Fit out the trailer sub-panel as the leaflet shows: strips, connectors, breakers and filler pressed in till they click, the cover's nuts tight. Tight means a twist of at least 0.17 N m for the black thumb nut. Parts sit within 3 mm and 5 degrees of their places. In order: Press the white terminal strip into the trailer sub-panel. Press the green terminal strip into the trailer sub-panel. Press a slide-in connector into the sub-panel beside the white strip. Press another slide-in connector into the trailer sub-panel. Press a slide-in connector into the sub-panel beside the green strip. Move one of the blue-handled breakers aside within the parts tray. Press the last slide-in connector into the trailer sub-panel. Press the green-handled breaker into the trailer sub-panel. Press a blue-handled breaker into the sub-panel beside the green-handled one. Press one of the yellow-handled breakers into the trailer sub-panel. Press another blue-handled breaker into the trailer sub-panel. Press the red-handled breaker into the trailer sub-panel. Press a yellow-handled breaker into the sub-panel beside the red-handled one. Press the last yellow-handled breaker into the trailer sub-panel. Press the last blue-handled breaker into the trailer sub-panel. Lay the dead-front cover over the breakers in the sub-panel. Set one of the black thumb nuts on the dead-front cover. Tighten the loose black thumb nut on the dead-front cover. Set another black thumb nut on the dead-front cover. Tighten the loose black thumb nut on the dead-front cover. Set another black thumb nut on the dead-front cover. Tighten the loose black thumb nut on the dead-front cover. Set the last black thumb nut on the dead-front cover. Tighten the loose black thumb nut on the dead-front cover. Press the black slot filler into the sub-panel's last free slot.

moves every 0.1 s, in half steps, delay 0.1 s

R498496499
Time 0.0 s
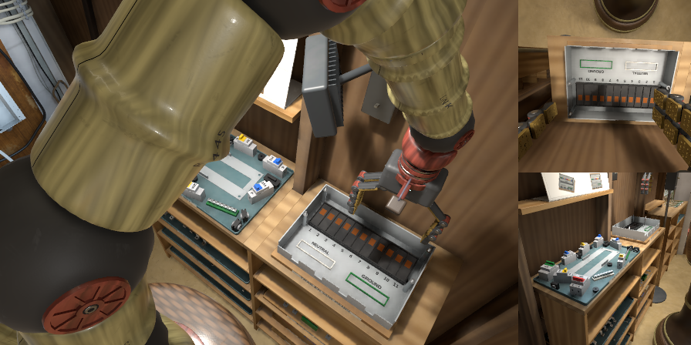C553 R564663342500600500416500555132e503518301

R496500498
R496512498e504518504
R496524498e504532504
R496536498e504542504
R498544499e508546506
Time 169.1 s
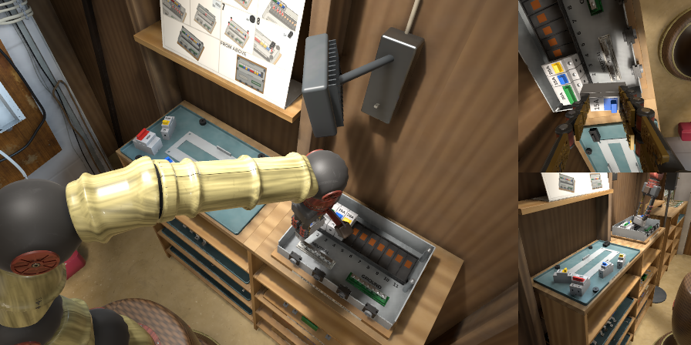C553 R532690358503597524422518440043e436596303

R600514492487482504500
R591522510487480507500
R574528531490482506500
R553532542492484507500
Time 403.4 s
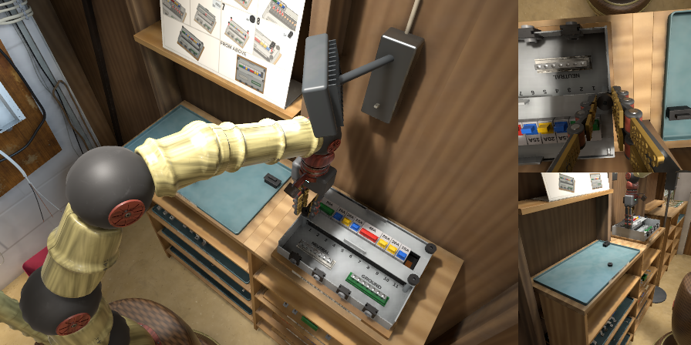C553 R529705377498600500430499571023e450600319

R500496500500602500500
R500496500498602499500
R500496500499596497500
R500496500499560497500
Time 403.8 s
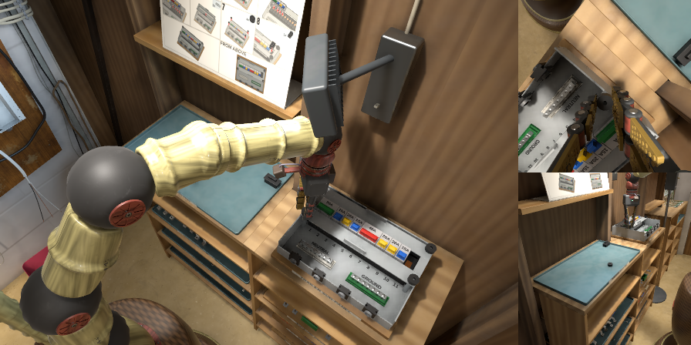C553 R529705377498600500506500600023e450600319

hold
R500496500500502500500
hold
R501496498500500500510
R501496498501496498507
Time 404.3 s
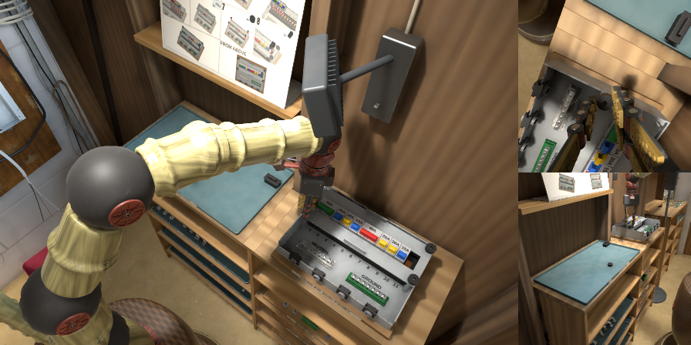C553 R529705377498600500516501599023e450600319

R500496500501488498500
R500496500500474500500
R500496500500456500500
R499498497500430500500
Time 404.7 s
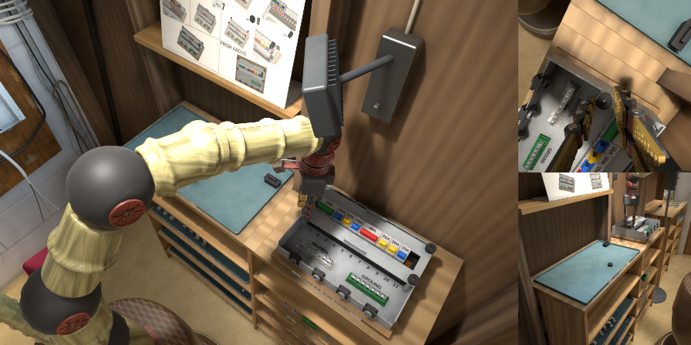C553 R529705377498600500497500600030e450600320

R497496496502408501500
R496496498502400501500
R498496499503398499500
R498498499503398499500
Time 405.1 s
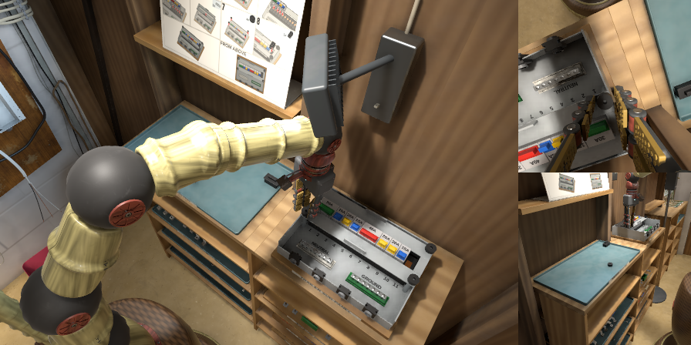C553 R529705377498600500432499573030e450600319

R499498497500398500500
R498498499500398500500
R498496499502398501500
R498496499502398501500
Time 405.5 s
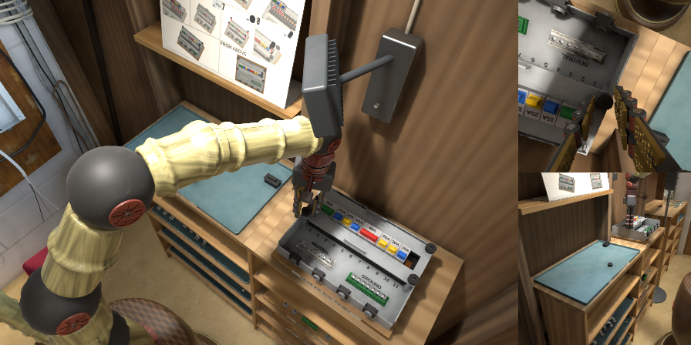C553 R529705377498600500401498515030e450600319

R498496499500398500500
R498498499500398500500
R498498499502398501500
R498496499502398501500
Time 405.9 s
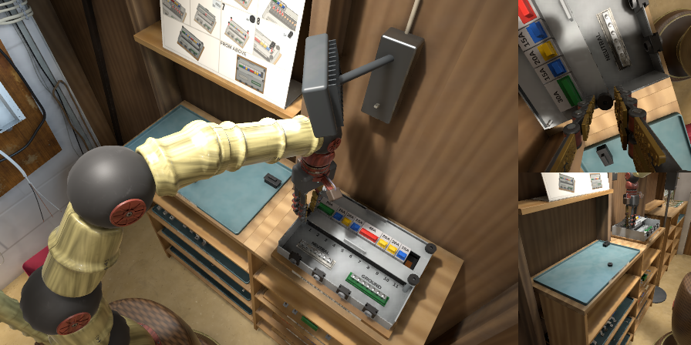C553 R529705377498600499419498442030e450600320

R499496497503400499500
R496496498503400499500
R496498498502398501500
R498496499502398501500
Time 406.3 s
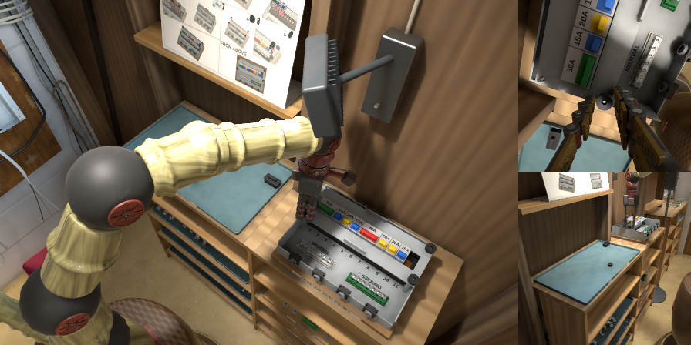C553 R529705377498600500491500400030e450600319

R500496500500404500500
R498496499500440500500
hold
Re505494503
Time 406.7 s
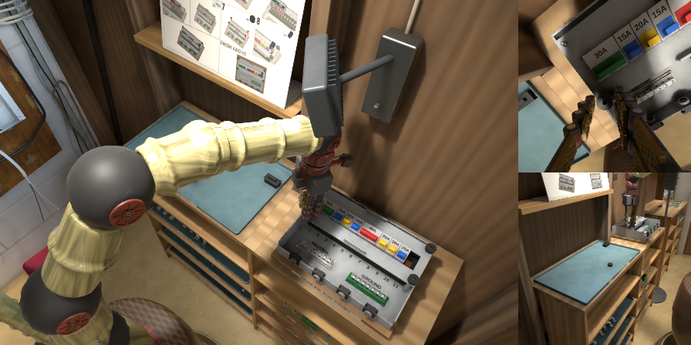C553 R529705377498600499536500407030e450600320

hold
hold
R498496499500504500489
R499496497500510500500
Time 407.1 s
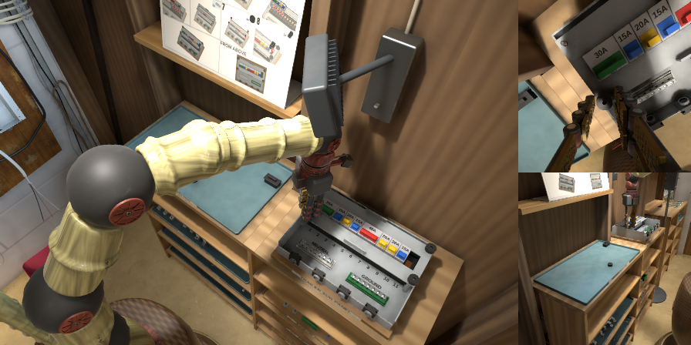C553 R529705377498600499535500406030e450600320

R499498497500524500500
R498498499501542498500
R498496499499568497500
R499496497498590499500
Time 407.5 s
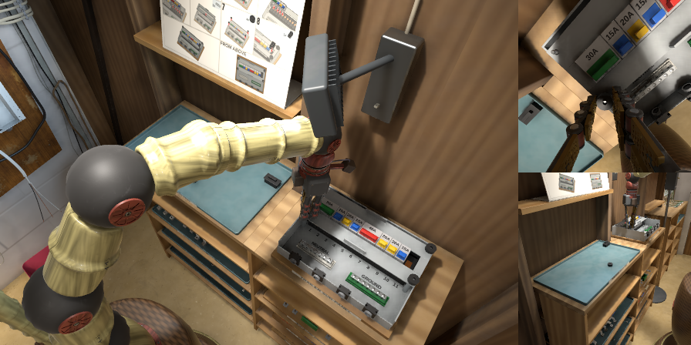C553 R529705377498600500511500401024e450600319

R499496497500600500500
R499496497498602499493
R499496497498602499504
R499496497498602499500
